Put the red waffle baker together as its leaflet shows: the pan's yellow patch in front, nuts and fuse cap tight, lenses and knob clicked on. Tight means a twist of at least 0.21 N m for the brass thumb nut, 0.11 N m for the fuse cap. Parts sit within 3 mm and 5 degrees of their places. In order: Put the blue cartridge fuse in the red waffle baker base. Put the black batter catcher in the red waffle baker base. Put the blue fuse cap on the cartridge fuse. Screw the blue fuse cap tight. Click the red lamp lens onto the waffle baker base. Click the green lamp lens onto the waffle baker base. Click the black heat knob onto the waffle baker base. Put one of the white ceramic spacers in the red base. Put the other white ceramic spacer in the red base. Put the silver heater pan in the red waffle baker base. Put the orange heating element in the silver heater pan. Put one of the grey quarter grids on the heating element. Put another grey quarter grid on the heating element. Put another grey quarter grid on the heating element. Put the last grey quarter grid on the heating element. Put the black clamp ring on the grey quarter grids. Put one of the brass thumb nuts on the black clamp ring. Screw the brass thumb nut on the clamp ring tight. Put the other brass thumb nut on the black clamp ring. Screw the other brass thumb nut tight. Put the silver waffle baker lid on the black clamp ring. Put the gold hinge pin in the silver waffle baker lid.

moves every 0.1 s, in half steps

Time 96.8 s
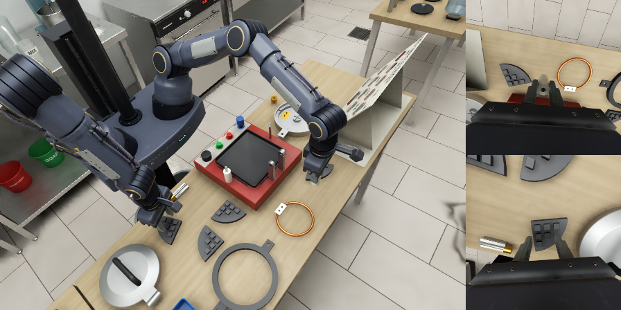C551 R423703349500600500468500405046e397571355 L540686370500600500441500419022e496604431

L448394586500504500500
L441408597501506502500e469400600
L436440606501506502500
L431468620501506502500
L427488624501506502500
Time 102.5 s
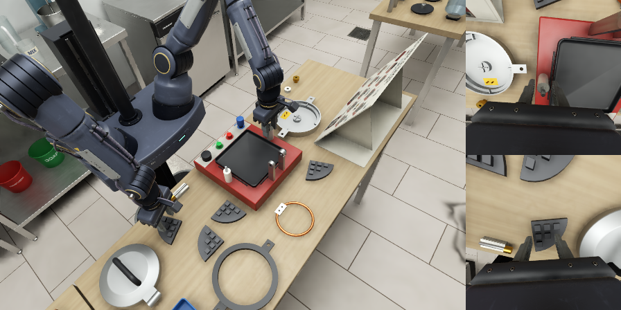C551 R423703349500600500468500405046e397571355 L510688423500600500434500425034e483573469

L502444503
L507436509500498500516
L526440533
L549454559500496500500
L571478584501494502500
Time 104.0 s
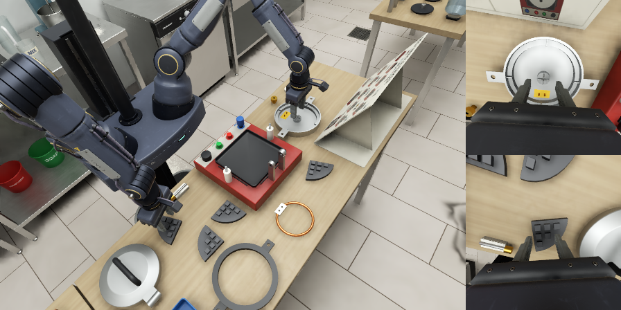C551 R423703349500600500468500405046e397571355 L539701455500600500439500420050e494584482

hold
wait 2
L500508500
L500518500
L498528501
L497534500
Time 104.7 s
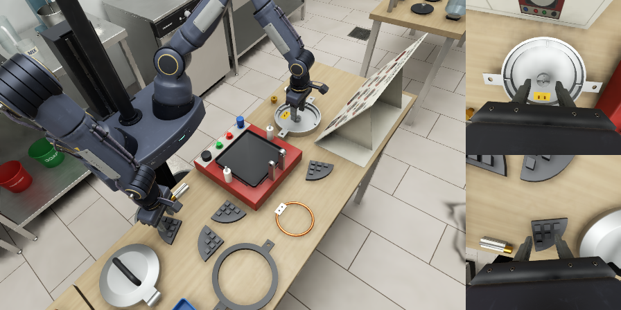C551 R423703349500600500468500405046e397571355 L539704455500600500439500421050e496586481

L497532500
L497524500
L498510501
hold
hold
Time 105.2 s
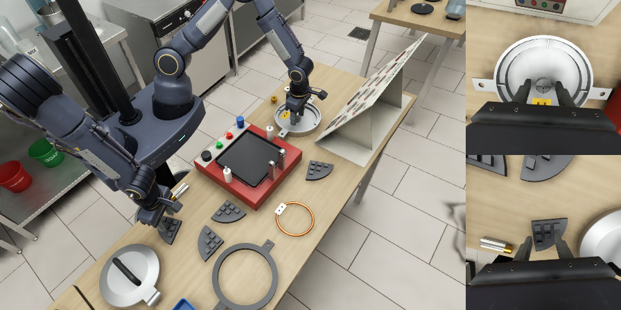C551 R423703349500600500468500405046e397571355 L539710455500600500439500420050e498589480

L497498500500500500460
L497498500500500500460
L497498500500500500460
L497498500499500498460
L497498500499500498466
hold
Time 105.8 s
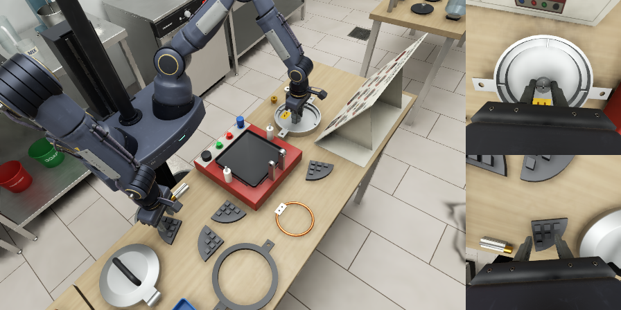C551 R423703349500600500468500405046e397571355 L539710455500600500439500420031e498589480

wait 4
L500482500
L500460500
L500426500
L497394500
L496374498500500500500
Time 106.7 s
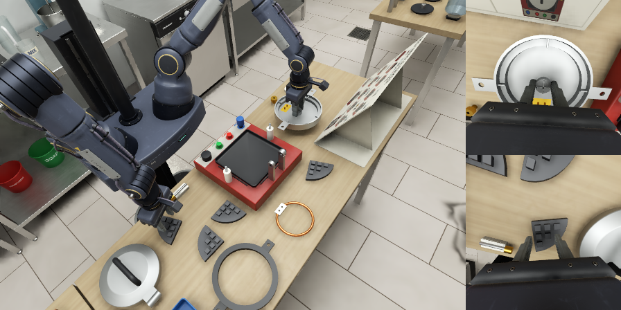C551 R423703350500600500468500405046e397571355 L539697455500600500439500420031e492581482

L492368493
L479382476
L459400454500502500500
L435436427500504500500
L418468409500504500500
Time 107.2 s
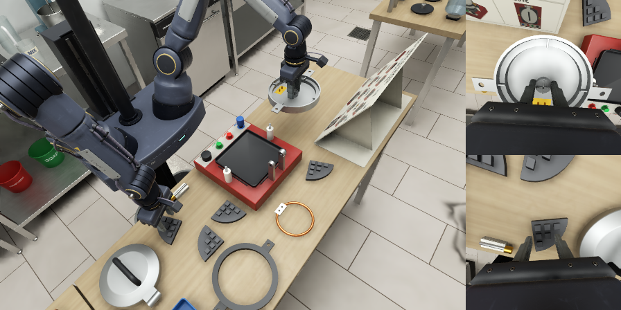C551 R423703350500600500468500405046e397571355 L531671446500600500439500421031e476569483

L412490401500504500500
L412494401500504500500e497494477
L411494402500504500500
L411496402498504501500
L412496404498506501500
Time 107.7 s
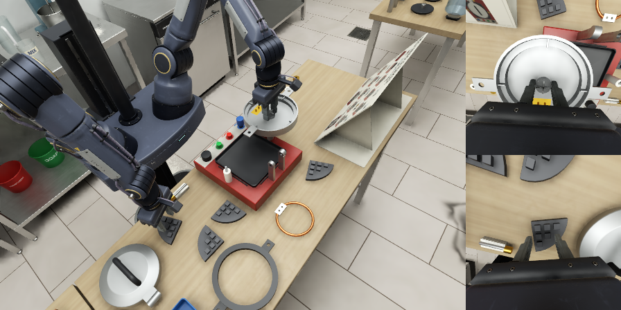C551 R423703349500600500468500405046e397571355 L511670423501600500436501423031e475567476

L413498403
L427502420500504500500
L443510438
L467524468
L487538490
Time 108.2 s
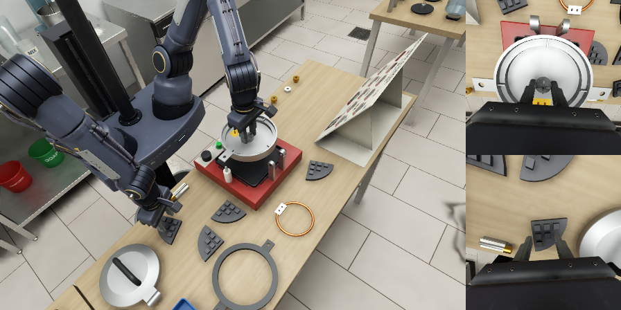C551 R423703349500600500468500405046e397571355 L492673402500600500434500425031e477568464

L497544500
L500536500
L498520501
hold
hold
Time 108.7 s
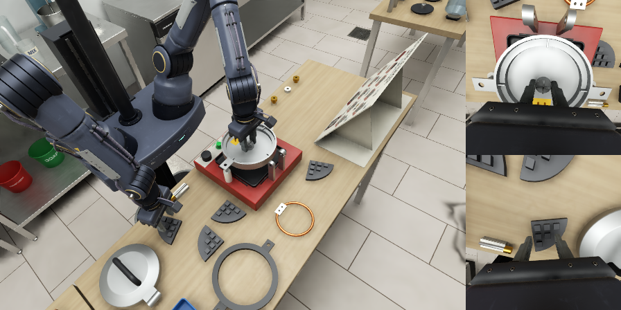C551 R423703349500600500468500405046e397571355 L491681402500600500434500425031e480571460

hold
L498496501500502500500
L498498501
L498502501
L498504501
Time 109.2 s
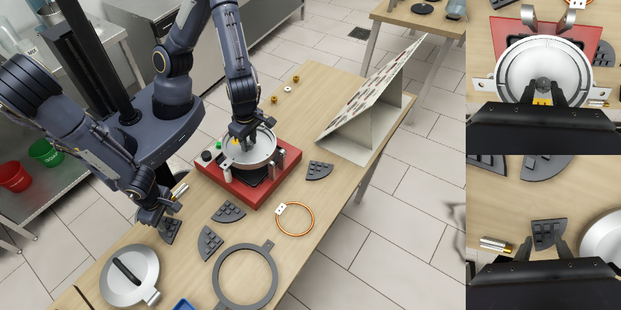C551 R423703349500600500468500405046e397571355 L491682402500600500433500425031e480571459

L498506501
L498506501
L498506501
L498506501
L498508501
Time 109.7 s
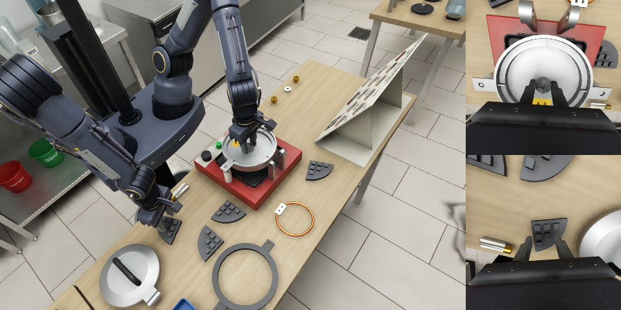C551 R423703349500600500468500405046e397571355 L491684402500600500433500425031e481572458

L498508501
L498506501
L498506501499500498500
L498506501
L498508501
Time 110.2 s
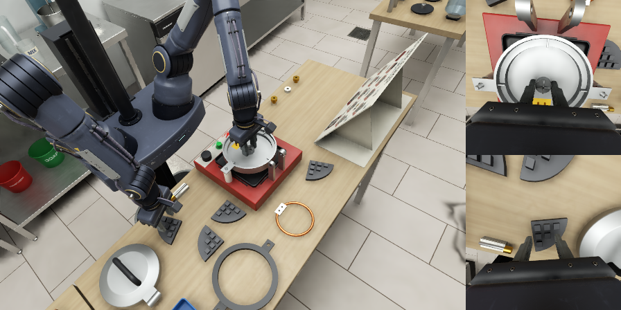C551 R423703349500600500468500405046e397571355 L491687402501600500433500425031e482573456

L498508501
L498506501
L498504501
L498502501
hold
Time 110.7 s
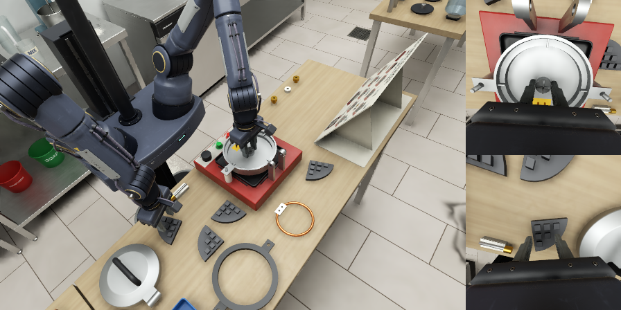C551 R423703349500600500468500405046e397571355 L491689402501600500433500425031e482574455

L498496501
hold
hold
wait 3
L498498501500500500512
hold
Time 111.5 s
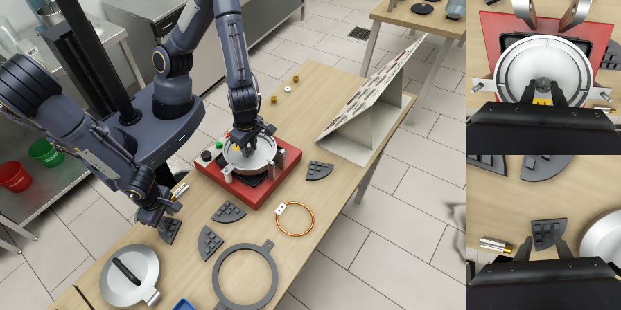C551 R423703349500600500468500405046e397571355 L491689402501600500433500425033e482574455

hold
hold
L498490501
L498474501
L505452491500494500500
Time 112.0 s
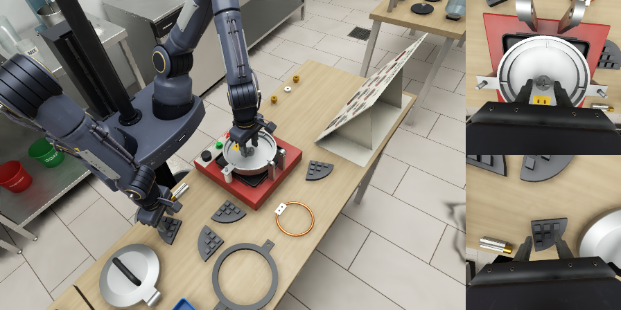C551 R423703349500600500468500405046e397571355 L492686402501600500434500425043e482573457

L520436474500482500500
L540426451500470500476
L556426428500456500500
L568438411500446500500
L577458401500438500500
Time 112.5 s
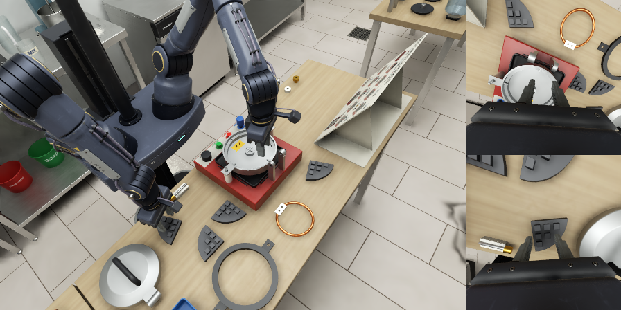C551 R423703349500600500468500405046e397571355 L505668384500600500465500406027e480573452

L577494401500440500500
L569536413500446500500
L554576432499458498500
L535610457499472498500
L522628473499482498500e532582450
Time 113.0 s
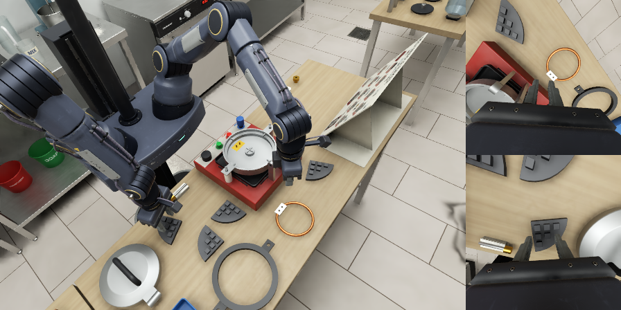C551 R423703349501600500468500405046e397571355 L519681366499600501502501400019e486591430

L515628483499488498500
L510612490499492498500
L505580496499496498500
L502540499
L500516503
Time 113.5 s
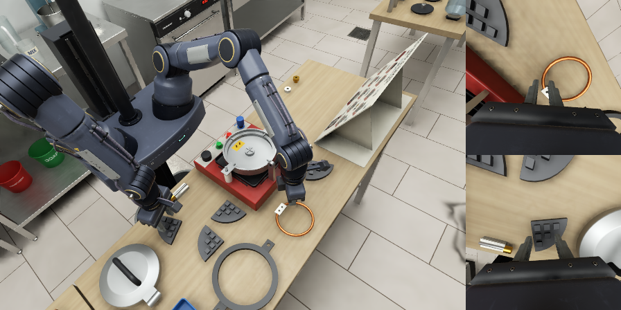C551 R423703349501600500468500405046e397571355 L521705363500600500509500400019e491605423

hold
hold
hold
L498510501
L498520501
L498526501
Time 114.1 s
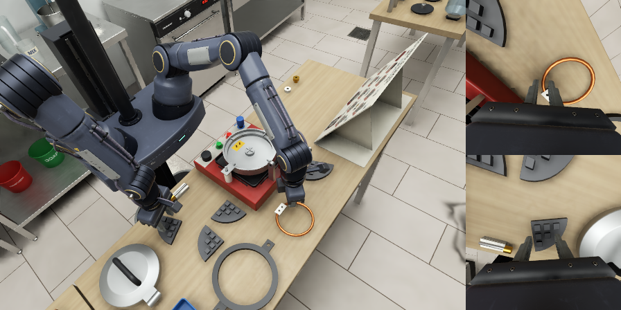C551 R423703349500600500468500405046e397571355 L522709363500600500508500400019e491607422

L498520501
L498512501
hold
hold
L498498501500500500480
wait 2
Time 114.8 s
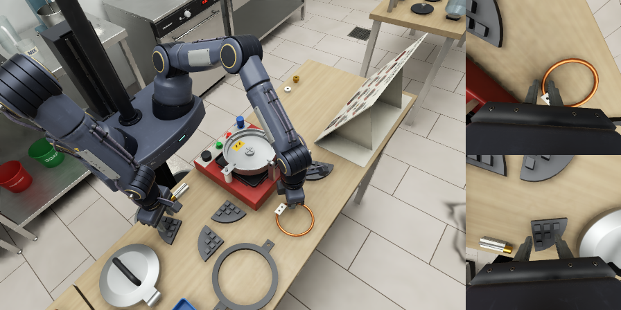C551 R423703349500600500468500405046e397571355 L521711363500600500508500400017e492609421

hold
hold
hold
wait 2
L500480503
L500456503
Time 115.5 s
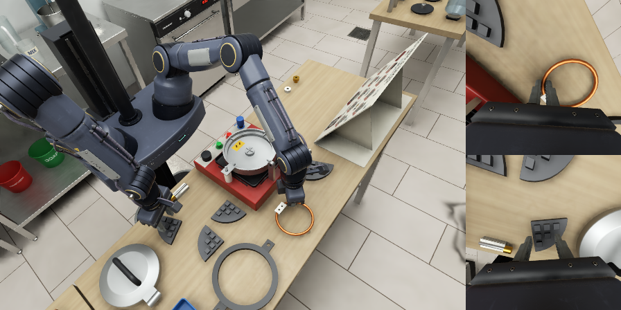C551 R423703349500600500468500405046e397571355 L522709363500600500508500400009e492608422

L500418500
L498388501
L497368502
L492366509
L479378532e481432550
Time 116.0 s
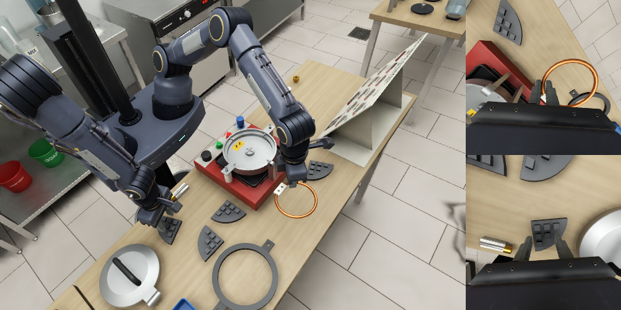C551 R423703349500600500468500405046e397571355 L521682364500600500508500400009e487593428

L464400561
L446442590500502500500
L432474612
L426494622
L426498622501502502500
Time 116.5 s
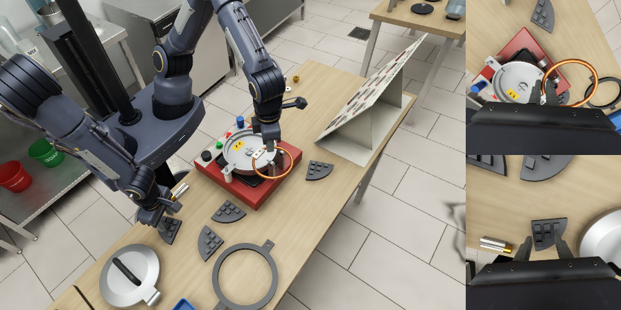C551 R423703349500600500468501405046e397571355 L505668390501600500507500400009e479572450

L425504625
L430512618
L443538596
L458562569500502500500
L477564536
